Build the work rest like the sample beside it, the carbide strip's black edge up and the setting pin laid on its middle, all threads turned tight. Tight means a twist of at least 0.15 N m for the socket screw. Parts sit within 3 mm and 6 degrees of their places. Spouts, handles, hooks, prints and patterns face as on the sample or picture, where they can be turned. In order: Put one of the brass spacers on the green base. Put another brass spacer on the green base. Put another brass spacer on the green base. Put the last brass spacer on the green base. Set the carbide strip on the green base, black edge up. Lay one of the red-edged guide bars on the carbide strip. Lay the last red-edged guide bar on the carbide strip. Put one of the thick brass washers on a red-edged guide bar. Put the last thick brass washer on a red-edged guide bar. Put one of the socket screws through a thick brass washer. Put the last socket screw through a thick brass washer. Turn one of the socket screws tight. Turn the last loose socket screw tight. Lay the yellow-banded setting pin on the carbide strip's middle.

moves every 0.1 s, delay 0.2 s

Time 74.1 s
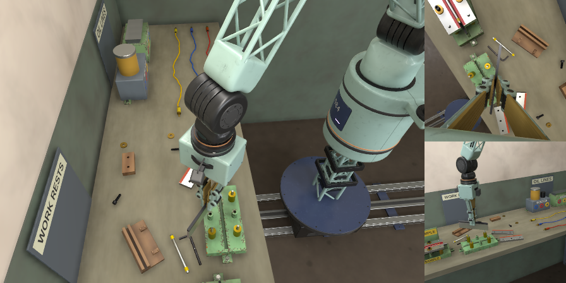C550 R503676347496600497410497543005e565499395

R512527504502474498500
R505530502502478498500
R501527501501484498500
R500519500501489499500
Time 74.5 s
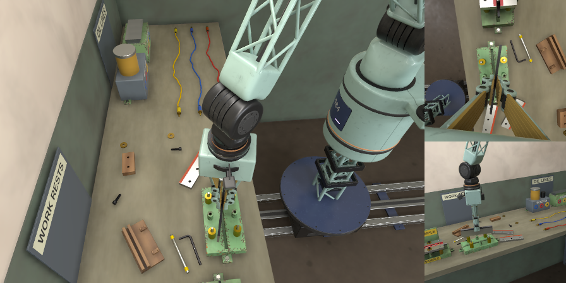C550 R510685350499600499400499504005e562504390

R500508501
R500501500
hold
hold
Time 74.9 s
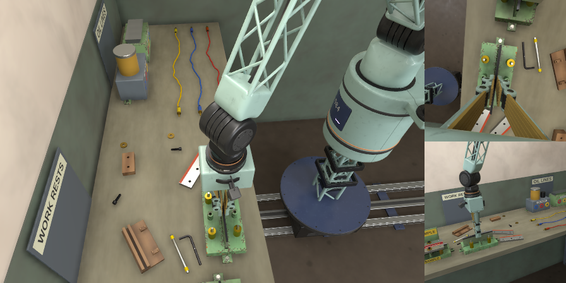C550 R510693350500600501400500490005e559508388

hold
hold
R500499501
hold
hold
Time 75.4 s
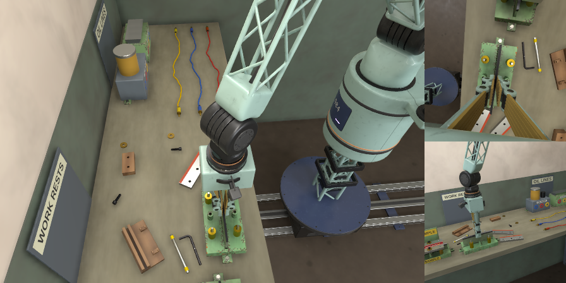C550 R510693350500600501400500491005e559508388

hold
R500501501
R500504501499500499500
R500507501
R500507500
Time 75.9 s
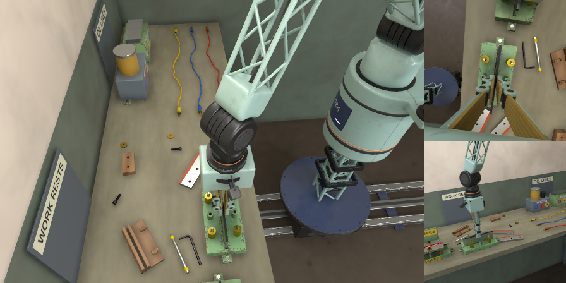C550 R510693350500600501400500491005e558508388

R500508499
R500509500
R500505500500500500500
hold
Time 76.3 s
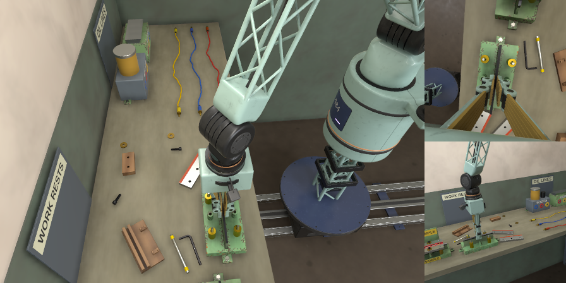C550 R510697350501600500400501491005e556511387

hold
hold
R500500500500500500510
R500500500500500500509
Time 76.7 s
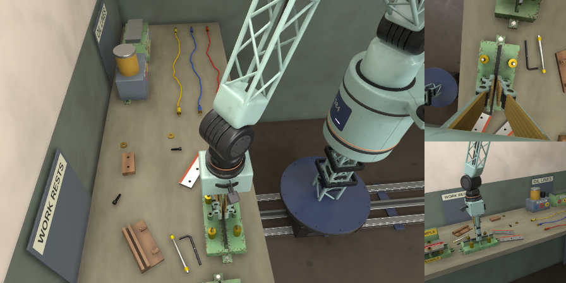C550 R510698350501600500400501490005e556511387

hold
hold
hold
hold
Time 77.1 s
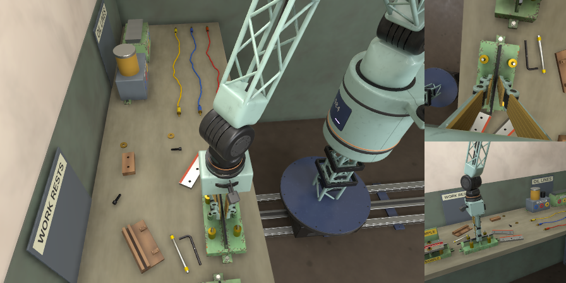C550 R510698350501600500400501490015e556511387

R500499501
R500493501
R500485502500500500540
R501474508501501500540
R502470518501503501540
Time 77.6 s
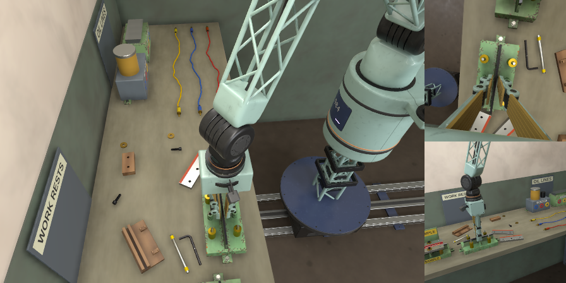C550 R510697351501600500400501490015e556511387

R503478533503505501540
R503490545504507500535
R503499551506508500500
R504501553507508500500
